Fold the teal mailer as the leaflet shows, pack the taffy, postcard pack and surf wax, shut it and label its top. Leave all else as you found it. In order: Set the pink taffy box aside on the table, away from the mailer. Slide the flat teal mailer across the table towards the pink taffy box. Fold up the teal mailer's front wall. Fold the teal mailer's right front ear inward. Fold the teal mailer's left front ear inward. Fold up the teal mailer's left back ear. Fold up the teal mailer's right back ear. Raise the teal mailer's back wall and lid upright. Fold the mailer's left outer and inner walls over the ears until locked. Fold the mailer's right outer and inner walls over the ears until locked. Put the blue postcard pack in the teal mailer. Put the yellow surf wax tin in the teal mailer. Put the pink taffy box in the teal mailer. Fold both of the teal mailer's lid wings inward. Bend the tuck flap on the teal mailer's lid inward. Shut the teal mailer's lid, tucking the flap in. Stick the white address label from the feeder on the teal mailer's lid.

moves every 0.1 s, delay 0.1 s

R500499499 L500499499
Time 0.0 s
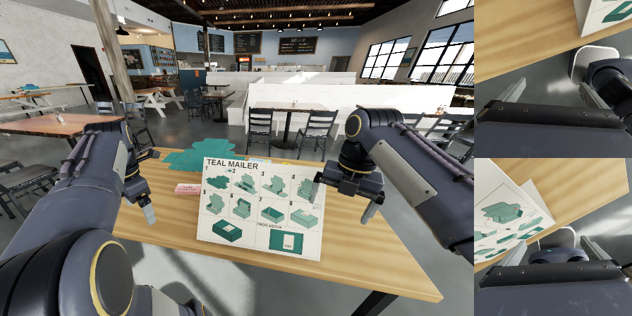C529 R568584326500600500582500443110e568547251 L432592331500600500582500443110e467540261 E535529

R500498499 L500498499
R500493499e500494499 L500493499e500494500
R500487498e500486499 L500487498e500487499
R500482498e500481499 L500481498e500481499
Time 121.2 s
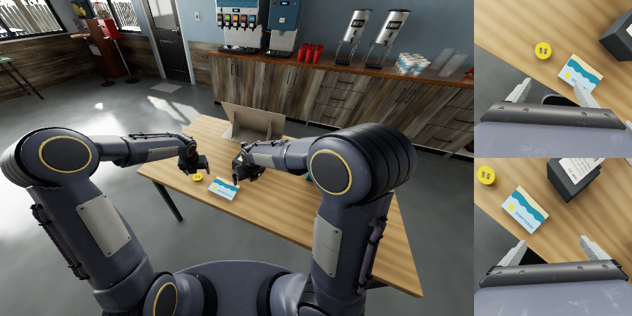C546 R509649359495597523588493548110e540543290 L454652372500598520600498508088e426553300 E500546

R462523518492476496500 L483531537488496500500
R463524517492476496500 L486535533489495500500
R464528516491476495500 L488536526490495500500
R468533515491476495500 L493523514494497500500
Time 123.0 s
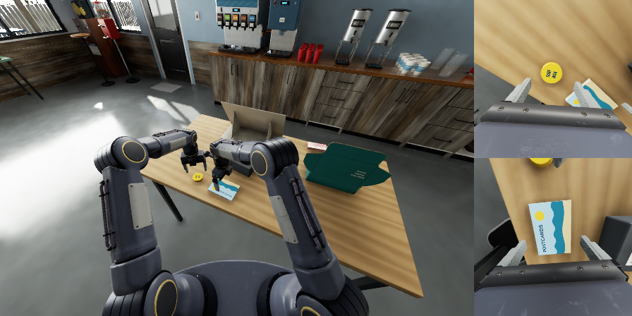C546 R485670370500600500545500589110e525570316 L446670388500600500599500515088e428575320 E500546

R499525500 L497527500e496518509
R500526500 L497527500
R500519499 L500519499
R501516498 L501515499
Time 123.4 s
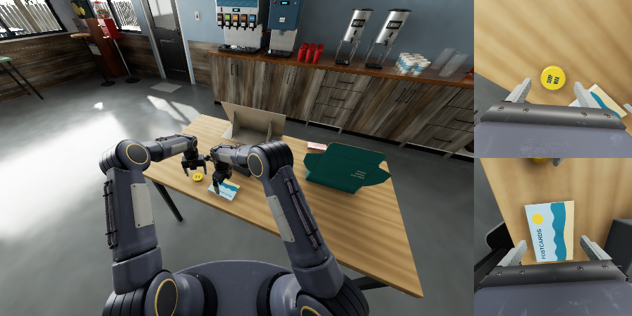C546 R484679370500600500545500589110e523576319 L445680388500600500599500515088e427581323 E500546

R501514499 L501513499
R501511499 L501511499
R501507499 L501507499
R501503499 L500503499
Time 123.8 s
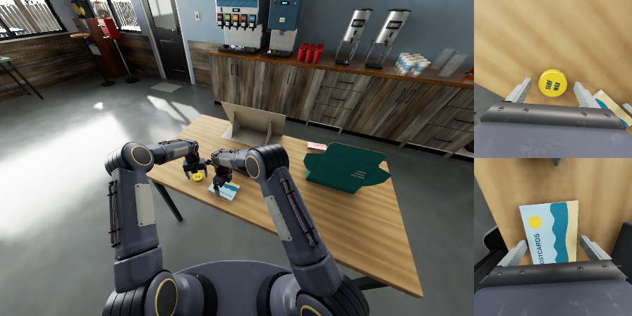C546 R484686370500600500545500589110e522579320 L445686388500600500599500515088e427584324 E500546

hold
hold
R500499499500500500484 L502499499500500500464
hold
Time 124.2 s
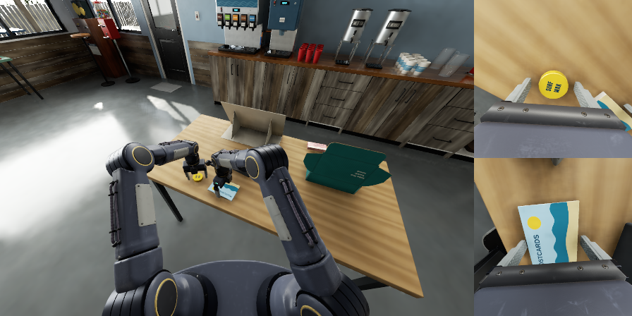C546 R484686370500600500545500589110e522579320 L445686388500600500599500515088e427584324 E500546

R501500499 L501499499
hold
hold
hold
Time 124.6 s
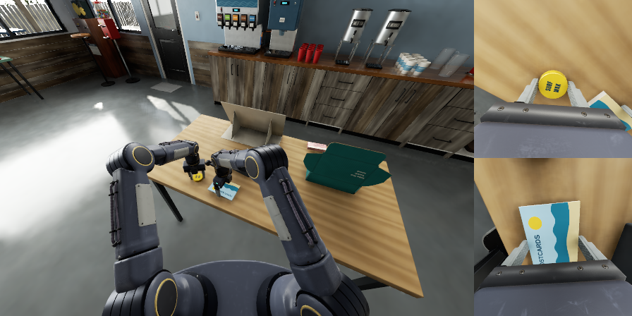C546 R484686370500600500545500589099e522579320 L445686388500600500599500515056e427584325 E500546

R501500499500500500492
hold
L501499499500500500494
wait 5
R501489499 L501489499
R502477498500499500500 L501477498
R509464492500496500500 L505464489501501500500
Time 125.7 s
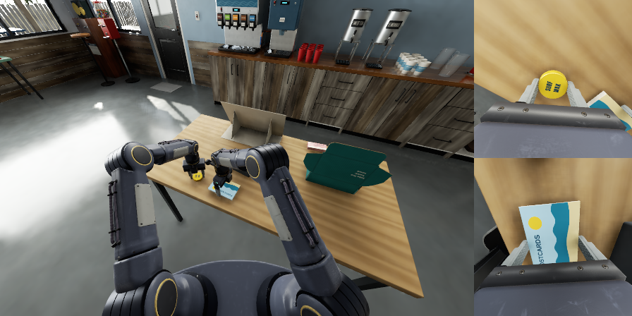C546 R485680370500600500544500590099e523576319 L446680387500600500599500515056e427581323 E500546

R518458484500493500500 L509458479500502501500
R526459478500492501500 L513459470500503501500
R531465475500492500500 L515465465500503500500
R534467474500491500500e527466476 L516468462499503500500
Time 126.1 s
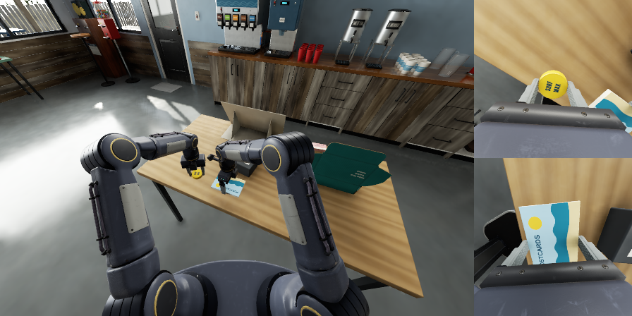C546 R495665362500600500534500594099e534560311 L450665376500600501599500512056e427565312 E500546

R534469472500491500500e528469474 L517469461499503500500
R535470471500491499500 L517470460500503500500
R535471471499491499500 L517470459500503500500
R535471471499491500500 L517471459499503500500
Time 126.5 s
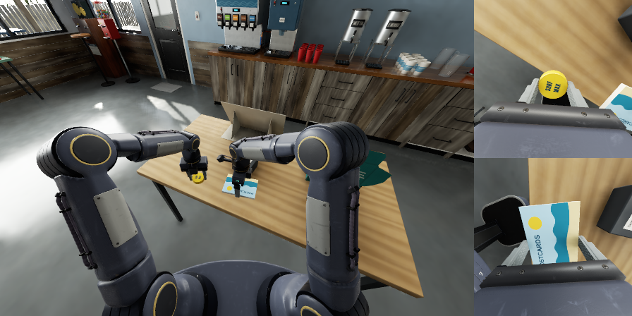C546 R509652350500600501521499598099e547547299 L457652359500600501600500507056e427552299 E500546

R535471471500491500500 L518471459499503500500e497481469
R535473471500492500500 L517473459
R537475470499492499500 L517475458499502499500
R538481469499491499500 L519481456499503499500
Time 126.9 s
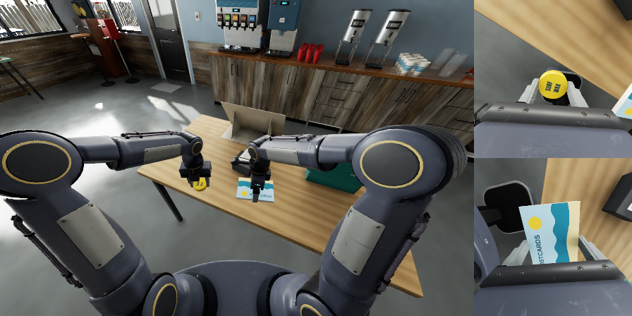C546 R525640338500600500508500600099e563539283 L465640341500600500600500503056e426544284 E500546

R536488470500492500500 L518488458500503500500
R522494481500495500500 L511494474
R507497494 L503498491
hold
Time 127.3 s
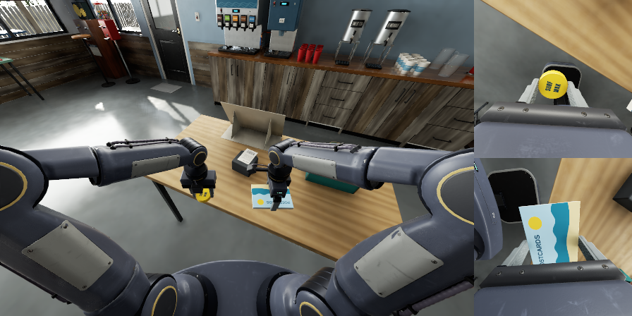C546 R535637330500600500499500600099e571537273 L470637330500600501600500501056e426541277 E500546

hold
R500499498
hold
L500499498
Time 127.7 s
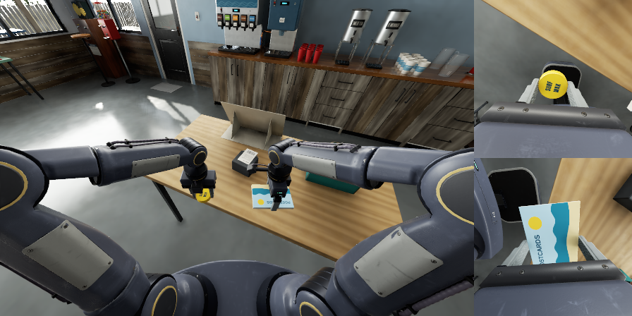C546 R535637330500600500499500600099e571537273 L470637330500600500600500501056e426541276 E500546

hold
hold
hold
B499499501
B496497503
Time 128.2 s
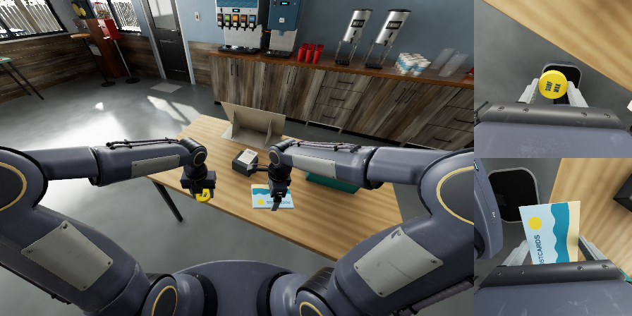C546 R535637330500600500499500600099e571537273 L470637330500600500600500501056e426541276 E500546

B493494506
L501499498 B489490509
B484486512
B480483515
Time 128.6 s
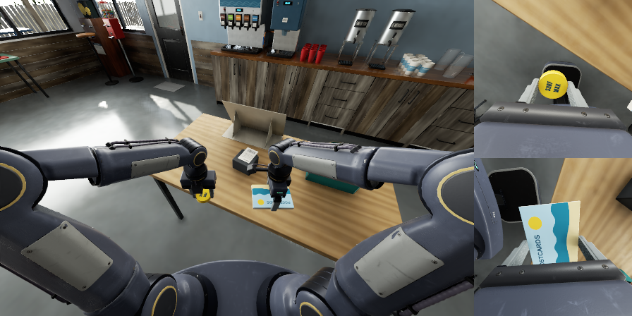C546 R535637330500600500499500600099e570537273 L470637329500600500600500501056e426541277 E500546

B478480518
B474476521
B470473523
B467470526
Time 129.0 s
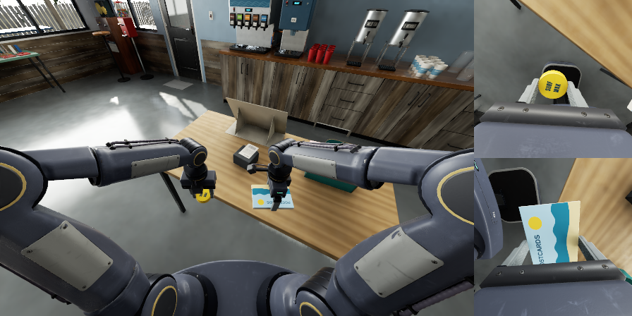C546 R535637330500600500499500600099e570537274 L470637329500600500600500501056e425541279 E500546

B464468529
B462465531
B458462533
B456460535
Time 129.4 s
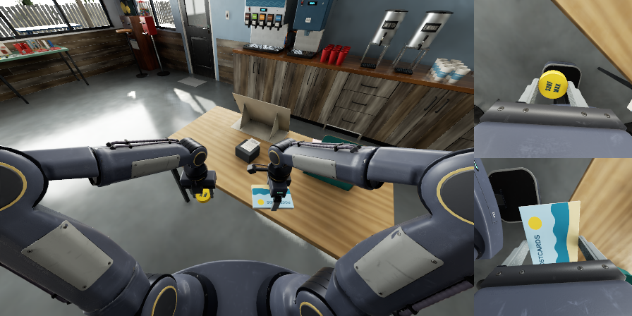C546 R535637330500600500499500600099e571537273 L470637329500600500600500501056e427541276 E500546

B454458536
B453456538
B451454540
B450453541
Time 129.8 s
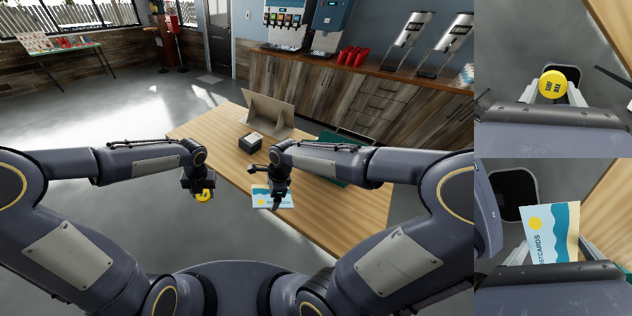C546 R535637330500600500499500600099e571537273 L470637330500600500600500501056e427541276 E500546

B449452541
B448452542
B447451542
B447450543
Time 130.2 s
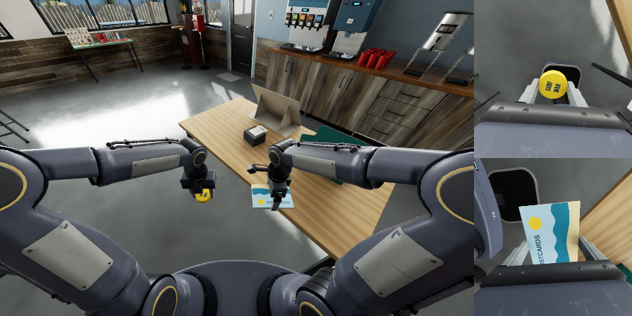C546 R535637330500600500499500600099e571537273 L470637330500600500600500501056e427541276 E500546

B446449544
B448452542
B447451543
B447451542
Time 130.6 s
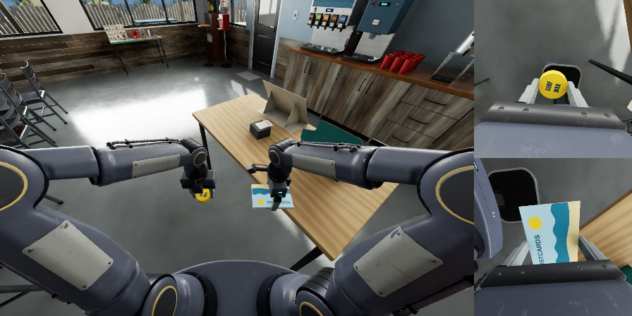C546 R535637330500600500499500600099e571537273 L470637330500600500600500501056e427541276 E500546

B448452541
B451454540
B453456538
B453457538
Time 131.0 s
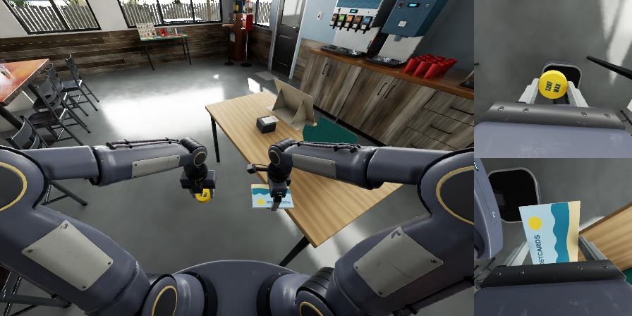C546 R535637330500600500499500600099e569537275 L470637330500600500600500501056e425541280 E500546

B456460535
B459462532
B462465531
B464467529
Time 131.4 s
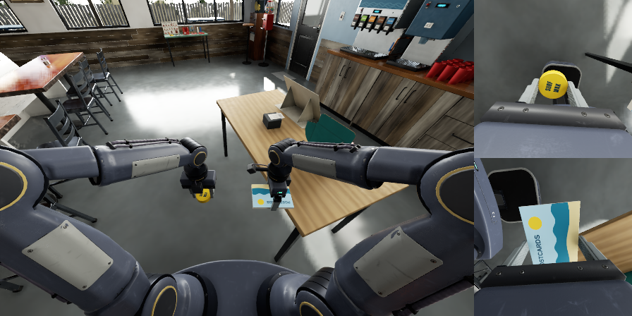C546 R535637330500600500499500600099e571537273 L470637330500600500600500501056e426541277 E500546

B467470526
B470473524
B474476521
B476479519
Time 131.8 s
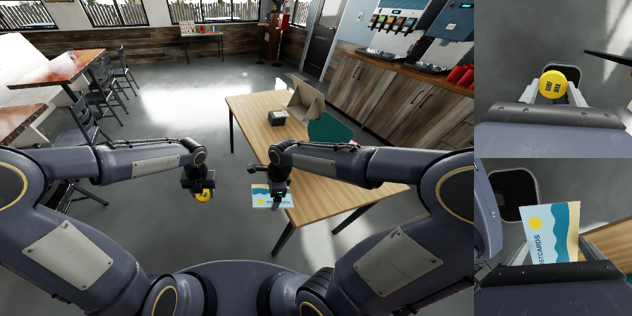C546 R535637330500600500499500600099e571537273 L470637330500600500600500501056e426541277 E500546

B480483516
B485486512
B488489509
B492493506
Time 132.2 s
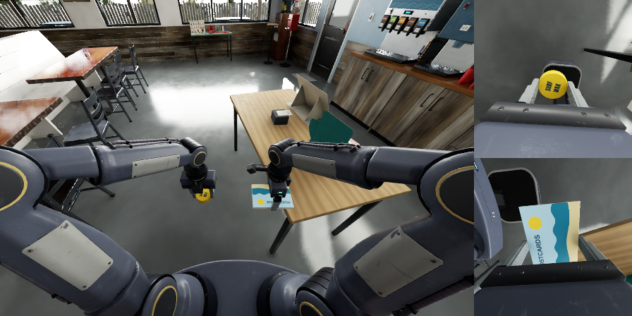C546 R535637330500600500499500600099e570537274 L470637330500600500600500501056e426541277 E500546

B496497503
B499498501
B500497501
B500493501
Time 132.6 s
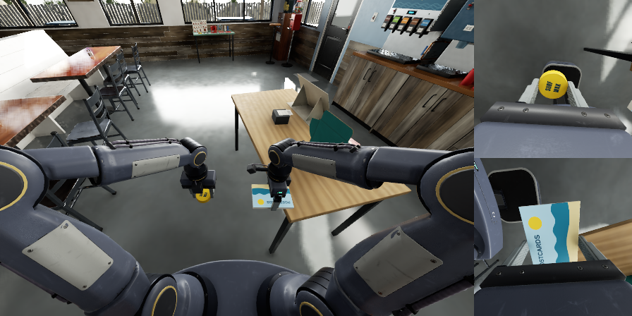C546 R535637330500600500499500600099e571537273 L470637330500600500600500501056e427541276 E500546

B500489502
B501486503
B501483503
B500480504
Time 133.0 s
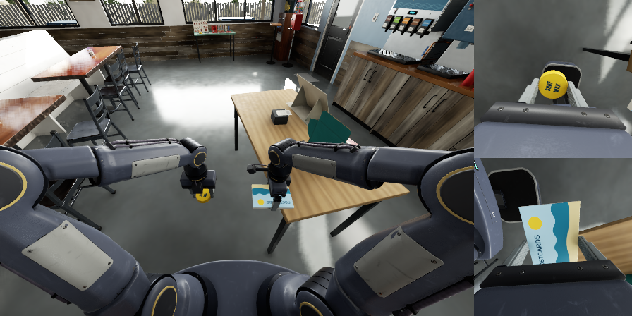C546 R535637330500600500499500600099e571537273 L470637330500600500600500501056e426541276 E500546

B500476505
B500473505
B501470506
B501467507
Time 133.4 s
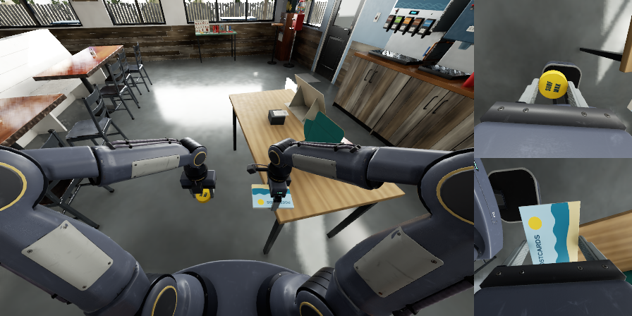C546 R535637330500600500499500600099e571537273 L470637330500600500600500501056e426541276 E500546

B501463507
B501460508
B501456509
B501454509
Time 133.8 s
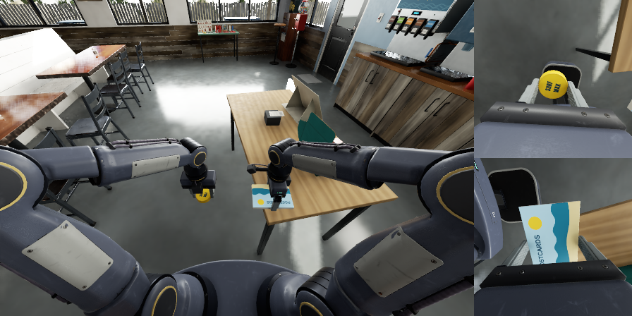C546 R535637330500600500499500600099e571537273 L470637330500600500600500501056e427541276 E500546

B501451509
B501448510
B501447511
B501445511
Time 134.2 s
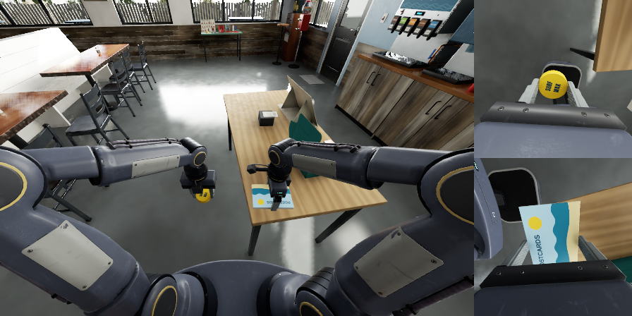C546 R535637330500600500499500600099e571537273 L470637330500600500600500501056e426541276 E500546

B501442512
B501440512
B502438512
B502436512
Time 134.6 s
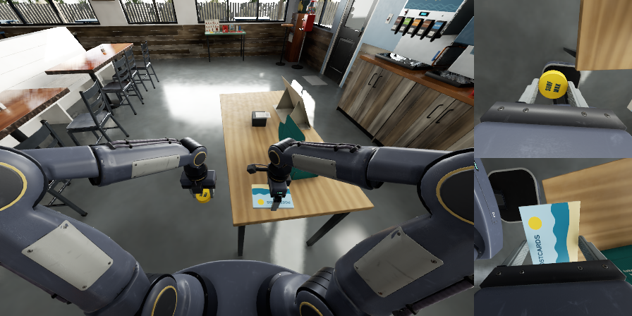C546 R535637330500600500499500600099e571537273 L470637330500600500600500501056e426541276 E500546

B501434513
B501432513
B502430514
B502431514
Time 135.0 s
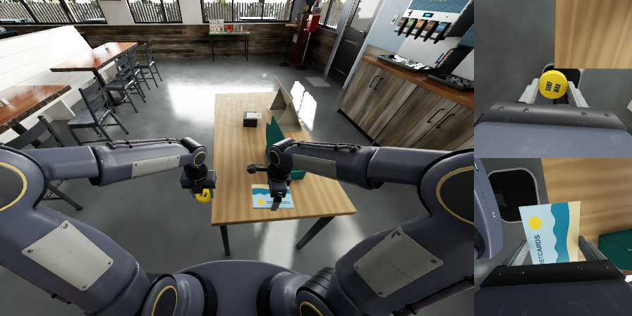C546 R535637330500600500499500600099e567537273 L470637330500600500600500501056e423541277 E500546

B502427515
B502427514
B502426514
B502426515
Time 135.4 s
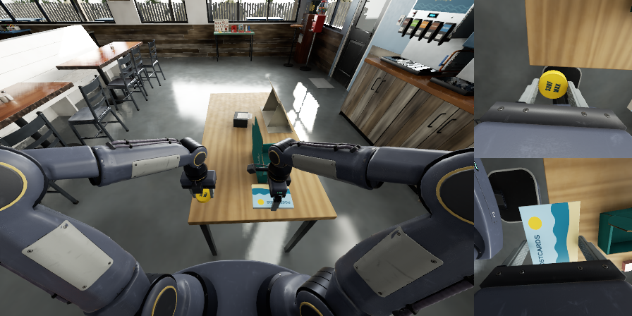C546 R535637330500600500499500600099e567537273 L470637330500600500600500501056e423541277 E500546

B502424515
B502425515
B502424515
B502425515
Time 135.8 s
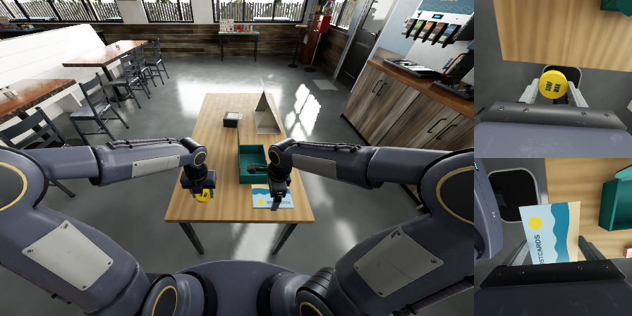C546 R535637330500600500499500600099e571537273 L470637330500600500600500501056e426541276 E500546

B502424515
B502424515
B502426514
B502426515
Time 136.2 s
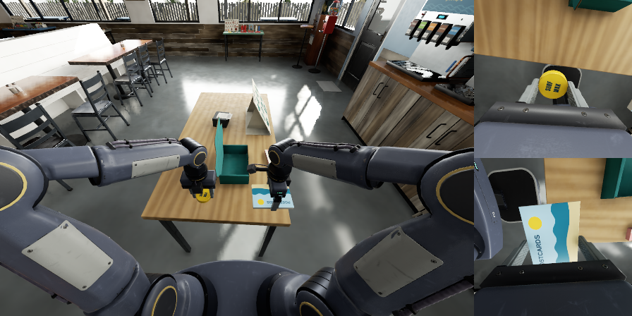C546 R535637330500600500499500600099e571537273 L470637330500600500600500501056e426541276 E500546

B502428514
B502427514
B502428514
B502431514
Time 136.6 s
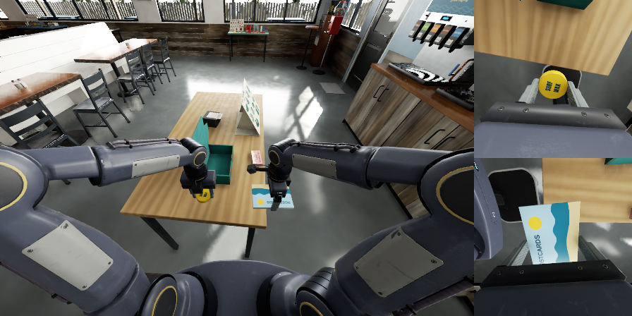C546 R535637330500600500499500600099e570537273 L470637330500600500600500501056e426541276 E500546

B501431514
B501433513
B502434513
B502436513
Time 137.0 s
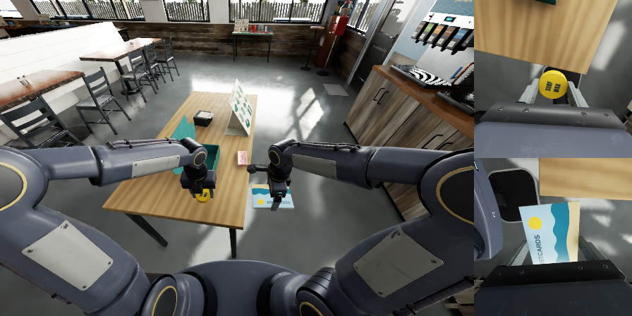C546 R535637330500600500499500600099e567537273 L470637330500600500600500501056e423541277 E500546

B501438512
B501441512
B502443511
B501446511
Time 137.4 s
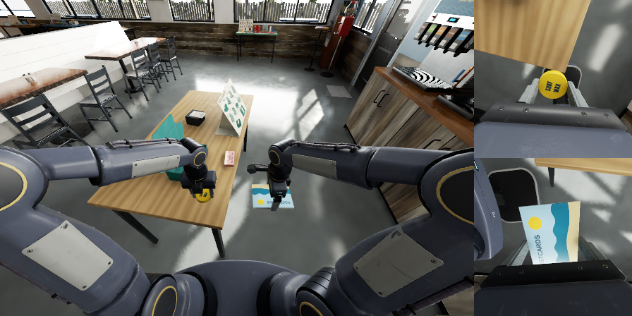C546 R535637330500600500499500600099e571537273 L470637330500600500600500501056e426541276 E500546

B501448510
B501451510
B501454509
B501456509
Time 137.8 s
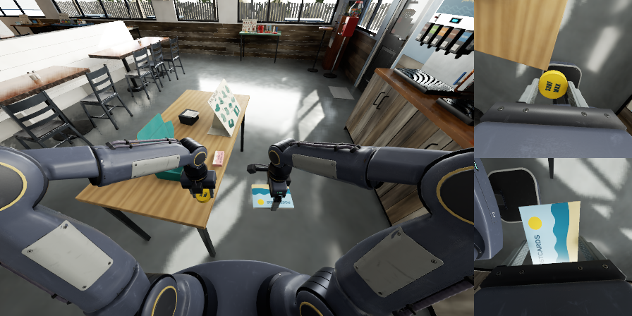C546 R535637330500600500499500600099e568537273 L470637330500600500600500501056e424541277 E500546

B501458508
B501461508
B501464507
B501468506
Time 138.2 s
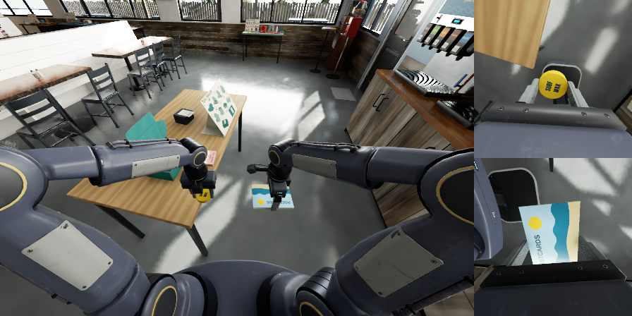C546 R535637330500600500499500600099e570537273 L470637330500600500600500501056e426541276 E500546

B500471506
B500474505
B500478504
B501481504
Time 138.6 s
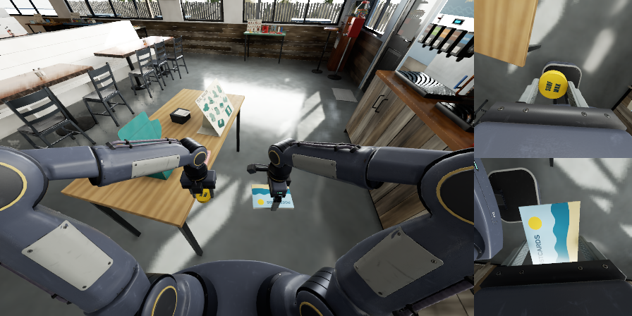C546 R535637330500600500499500600099e570537273 L470637330500600500600500501056e426541276 E500546

B501484503
B500487502
B500491502
B500494502
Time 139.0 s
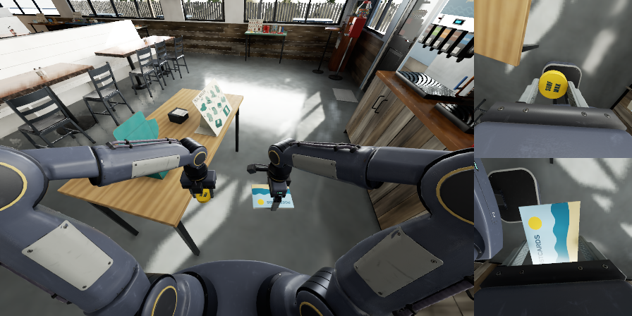C546 R535637330500600500499500600099e570537273 L470637330500600500600500501056e426541276 E500546

hold
hold
hold
hold
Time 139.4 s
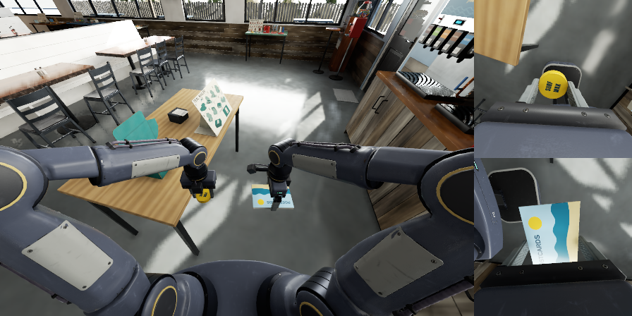C546 R535637330500600500499500600099e571537273 L470637330500600500600500501056e426541276 E500546

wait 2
B502498503
B507494509
B512490517
B516486523
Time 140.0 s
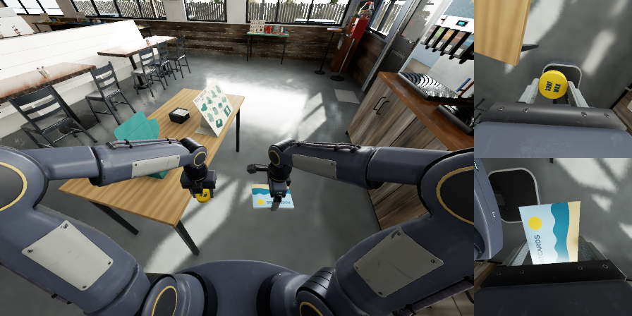C546 R535637330500600500499500600099e571537275 L470637330500600500600500501056e427541277 E500546

B521483529
B526479536
B529476541
B534472547
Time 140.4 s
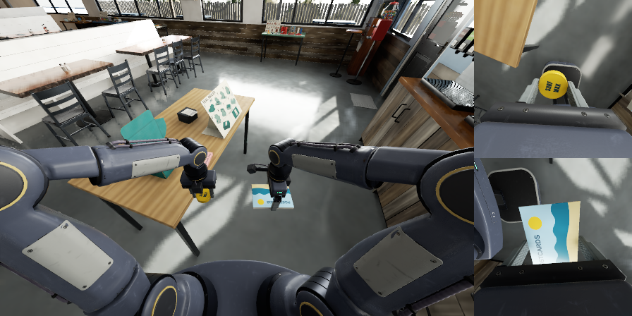C546 R535637330500600500499500600099e572537276 L470637330500600500600500501056e427541277 E500546

B539469553
B542468556
B546465562
B547463565
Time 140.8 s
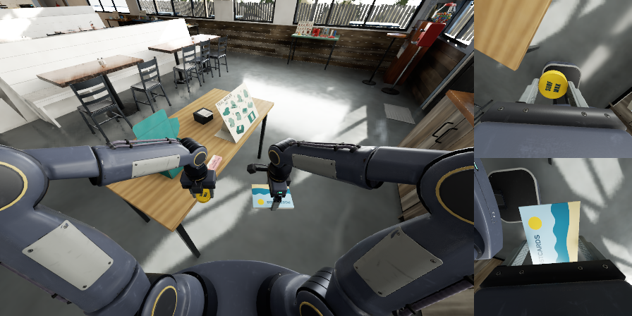C546 R535637330500600500499500600099e572537277 L470637330500600500600500501056e427541277 E500546

B551461569
B552460570
B556458575
B556458576
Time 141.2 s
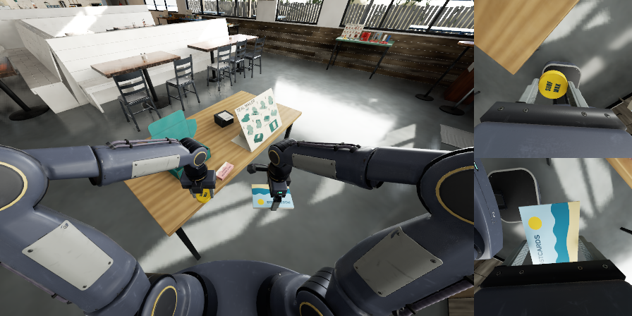C546 R535637330500600500499500600099e572537278 L470637330500600500600500501056e427541277 E500546

B558456578
B557457576
B557457577
B558457578
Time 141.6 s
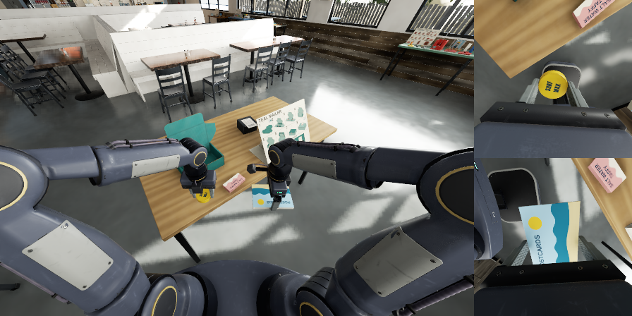C546 R535637330500600500499500600099e572537279 L470637330500600500600500501056e428541278 E500546

B556458575
B555458574
B553460572
B550461569
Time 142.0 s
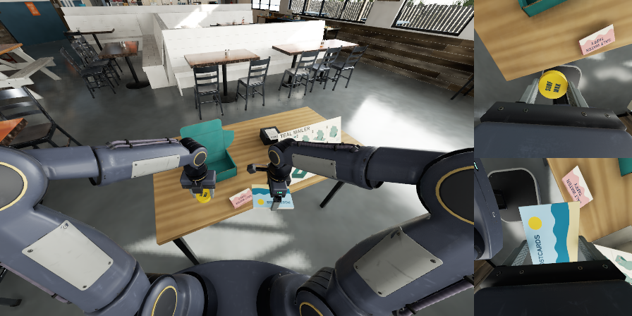C546 R535637330500600500499500600099e572537278 L470637330500600500600500501056e427541277 E500546

B547463564
B545465561
B541469555
B538470552
